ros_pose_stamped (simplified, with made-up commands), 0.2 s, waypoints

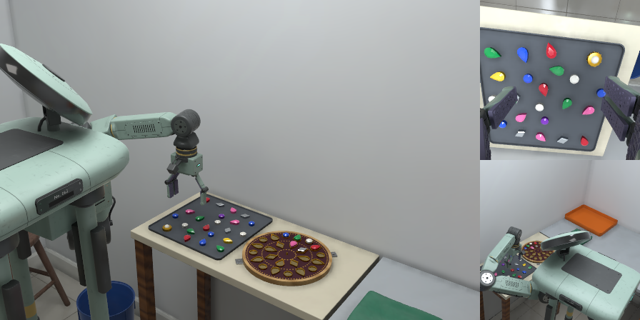R 552 -99 131, 0 0 -100, 1 100 0, 102. Base. Camera -656 -950 913, 80 44 -41, 49 -87 2
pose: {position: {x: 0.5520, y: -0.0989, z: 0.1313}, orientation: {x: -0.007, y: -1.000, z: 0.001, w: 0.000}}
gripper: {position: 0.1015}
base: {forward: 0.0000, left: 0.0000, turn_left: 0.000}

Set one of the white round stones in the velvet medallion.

pose: {position: {x: 0.5670, y: -0.0799, z: 0.0883}, orientation: {x: -0.001, y: -1.000, z: 0.002, w: -0.001}}
gripper: {position: 0.0616}
base: {forward: -0.0001, left: 0.0004, turn_left: 0.000}
